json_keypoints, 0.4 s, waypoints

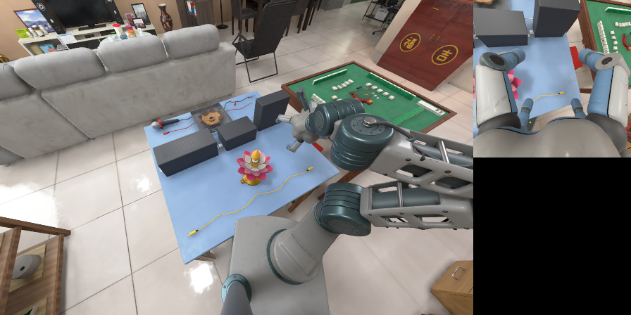R 455 5 321, 64 1 -76, -21 -96 -19, 130, tips 0 -75 157, 74 0 157, 0 75 157, -75 0 157. Base. Head 8 56. Camera 10 173 746, 55 8 -83, 14 -99 0
{"arm": {"points": [378.0, 3.7, 413.0, 470.8, 77.2, 335.3, 439.9, -67.1, 307.3], "thumb": [0.0, -74.5, 157.3], "index": [73.9, 0.0, 157.5], "middle": [0.0, 74.7, 157.4], "ring": [-74.6, 0.0, 157.2]}, "base": [0.0, 0.0, 0.000], "head": [0.138, 0.977]}

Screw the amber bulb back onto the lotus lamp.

{"done": true}
